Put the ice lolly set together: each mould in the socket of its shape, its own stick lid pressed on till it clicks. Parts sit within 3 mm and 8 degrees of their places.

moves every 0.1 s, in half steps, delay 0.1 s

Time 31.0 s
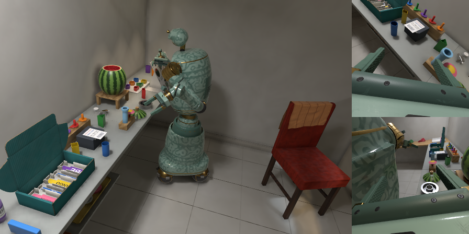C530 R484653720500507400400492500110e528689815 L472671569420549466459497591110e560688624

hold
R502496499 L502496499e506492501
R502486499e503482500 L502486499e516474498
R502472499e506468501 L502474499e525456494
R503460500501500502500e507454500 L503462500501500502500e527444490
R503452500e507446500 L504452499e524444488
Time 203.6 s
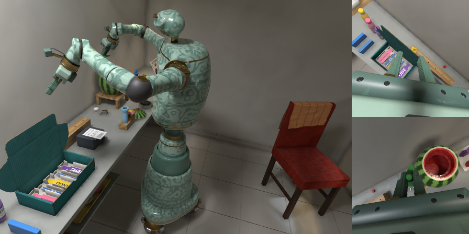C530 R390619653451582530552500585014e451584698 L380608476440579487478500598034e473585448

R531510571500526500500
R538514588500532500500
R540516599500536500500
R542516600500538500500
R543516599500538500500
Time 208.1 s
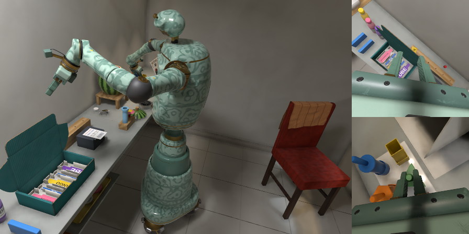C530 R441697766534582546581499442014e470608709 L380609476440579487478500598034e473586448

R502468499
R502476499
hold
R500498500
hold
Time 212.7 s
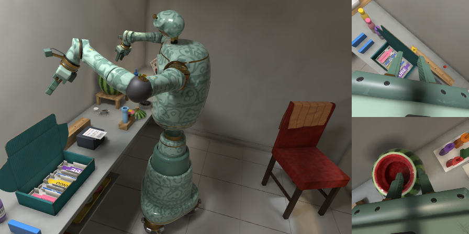C530 R406638688458587527553499585034e489596714 L380608476440579486478500598034e473586448

R474484432499464498500
R478486442499470498500e469492495
R486490459499478498500e475492496
R493494476498488501500e486494498
R498498490e496500501
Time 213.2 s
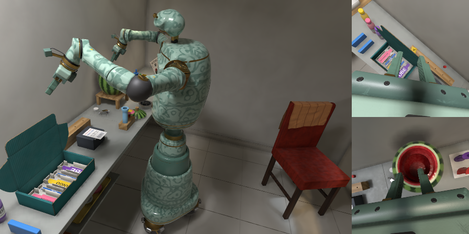C530 R400635674454588515530499595034e480595713 L380608476440579487478500598034e473585448

R499498498500498500500e498500501
Re498500501
hold
hold
B501501502
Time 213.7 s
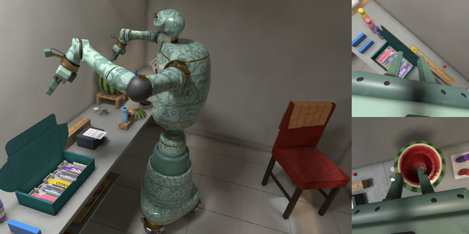C530 R400635673454588513527500596034e479595713 L380608476440579487478500598034e473585448

B502502509
B505505519
R500498497 B508508530
B510511540
B512513549
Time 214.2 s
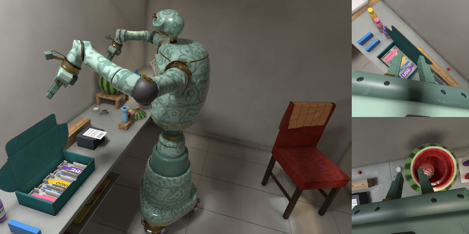C530 R392635662453588510521500598034e470595708 L385608465441579482472500596034e478585443

B514515557
B516517563
B518518569
B519520575
B519521579
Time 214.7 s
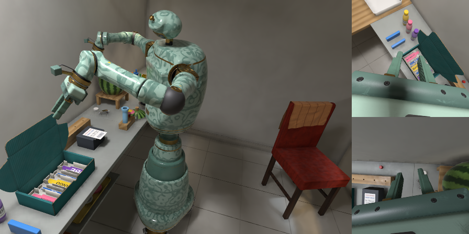C530 R371635626452588501501500600034e437595686 L404608432445579471453500588034e502585429

B520522580
B520522581
B520522581
B520521579
B519520575
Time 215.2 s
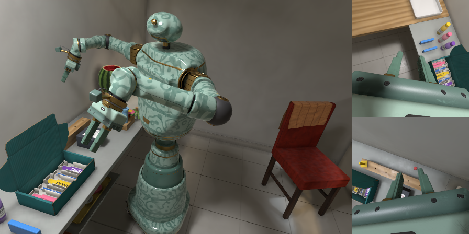C530 R354635562455588485468500595034e399595644 L449608388458579455427500568034e538585418

B517519571
B516518565
B515516558
B513514550
B511511542
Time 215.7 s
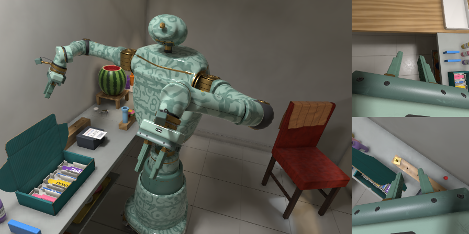C530 R356635512459588475446499584034e379595601 L490608367470579446412500548034e570585418

B508508533
B506505522
B503503512
hold
hold
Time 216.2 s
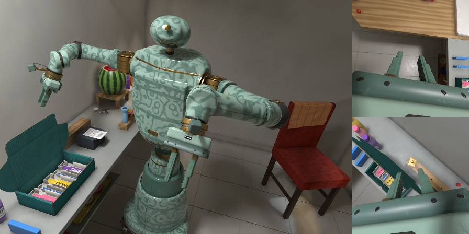C530 R359635494462588471439499579034e374595582 L506608362475579443408500540034e584585420

hold
hold
hold
R486518505500492500500
R469540512500484500500
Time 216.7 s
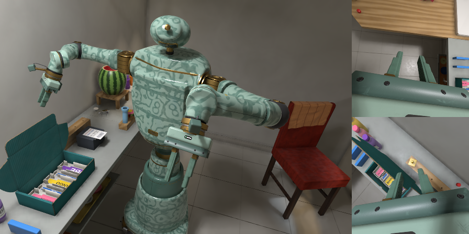C530 R359635494462588471438500578034e374595582 L506608362475579443408500540034e584585420

R459566514502474499500
R455586510502468499500
R459598497500464500500
R466602487500462500500
R478604476500462500500
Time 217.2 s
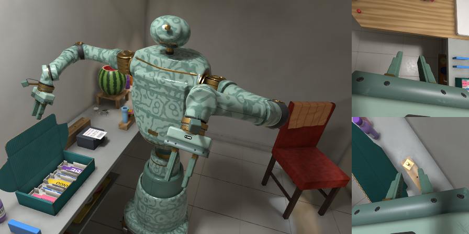C530 R348656495472588463419500559034e376597586 L506608362475579443408500540034e584585420

R489604466500464500500
R497602461502468499500
R502594462502470499500
R504574468500476500500
R502550479500484500500e491514463
